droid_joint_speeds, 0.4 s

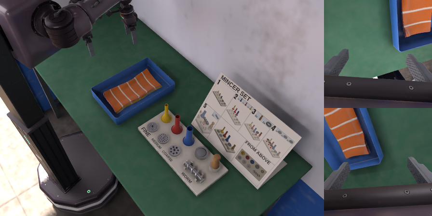R joints 95 3 -123 70 -75 16 3, 503 -84 202, -11 -22 -97, 45 86 -25, 110. L joints 73 31 -96 117 -71 -13 146, 311 16 202, -11 -22 -97, -44 -86 24, 110. Torso joints 912. Base. Camera -344 -1015 1267, 45 39 -80, 64 -76 -1

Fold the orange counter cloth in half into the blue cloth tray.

[0.00, 0.00, 0.00, 0.00, 0.00, 0.00, 0.00, 0.00, 0.00, -0.01, 0.00, 0.00, 0.00, 0.00, 0.01, 0.00, 0.000, 0.000, 0.000, 0.000]
